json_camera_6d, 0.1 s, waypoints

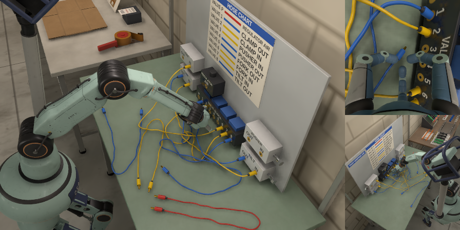R 137 30 1516, 24 16 96, 95 -25 -19, 22, tips 0 -19 132, 17 9 132, -17 10 132. Base. Camera 1105, 0 -72 -70
{"arm": {"position": [0.137, 0.030, 1.516], "rotation": [-0.207, -0.956, 0.210, 0.949, -0.248, -0.193], "gripper": 0.022, "thumb": [0.000, -0.019, 0.132], "index": [0.017, 0.009, 0.132], "middle": [-0.017, 0.010, 0.132]}, "base": [0.000, 0.000, 0.000]}

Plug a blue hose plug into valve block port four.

{"arm": {"position": [0.137, 0.023, 1.509], "rotation": [-0.205, -0.956, 0.210, 0.949, -0.247, -0.197], "gripper": 0.028, "thumb": [0.000, -0.022, 0.132], "index": [0.018, 0.010, 0.132], "middle": [-0.019, 0.011, 0.132]}, "base": [0.000, 0.000, 0.000]}
